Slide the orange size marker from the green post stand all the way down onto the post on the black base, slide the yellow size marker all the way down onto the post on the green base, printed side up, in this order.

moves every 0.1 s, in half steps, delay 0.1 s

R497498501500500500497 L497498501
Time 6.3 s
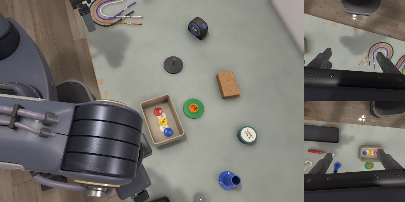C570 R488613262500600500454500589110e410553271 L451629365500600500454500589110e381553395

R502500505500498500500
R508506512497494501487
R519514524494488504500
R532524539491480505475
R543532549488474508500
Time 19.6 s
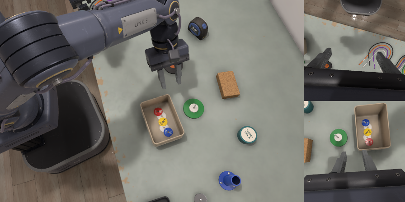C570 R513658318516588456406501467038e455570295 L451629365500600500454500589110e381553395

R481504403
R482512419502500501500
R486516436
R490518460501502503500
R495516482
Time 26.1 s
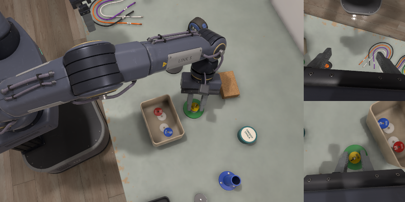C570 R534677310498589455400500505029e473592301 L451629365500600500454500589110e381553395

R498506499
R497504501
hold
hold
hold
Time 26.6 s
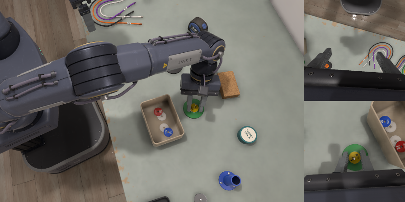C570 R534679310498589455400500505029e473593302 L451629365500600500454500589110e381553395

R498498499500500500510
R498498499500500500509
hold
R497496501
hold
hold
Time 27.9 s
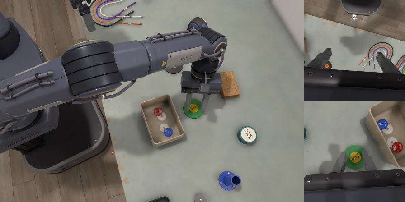C570 R534671309498589455400500504038e471589301 L451629365500600500454500589110e381553395

R467434485
R452436475
R441436470
R439442470
R444450474
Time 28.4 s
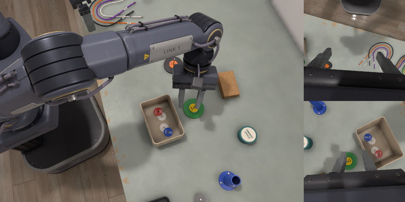C570 R523654304499589455400501504038e459573293 L451629365500600500454500589110e381553395

R456464480
R475478488
R487490494
R494496499
hold
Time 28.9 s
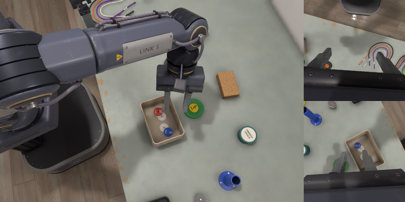C570 R515647300498589455400500504038e453568289 L451629365500600500454500589110e381553395

hold
hold
hold
hold
hold
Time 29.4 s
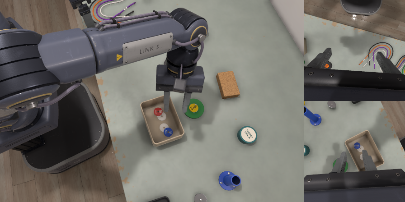C570 R515647300498589455400500505038e453568289 L451629365500600500454500589110e381553395

hold
hold
hold
hold
hold
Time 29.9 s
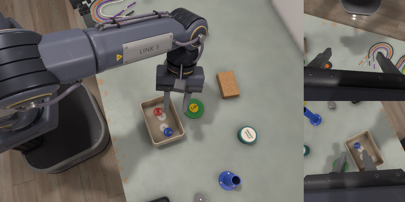C570 R515647300498589455400500505038e453568289 L451629365500600500454500589110e381553395

done
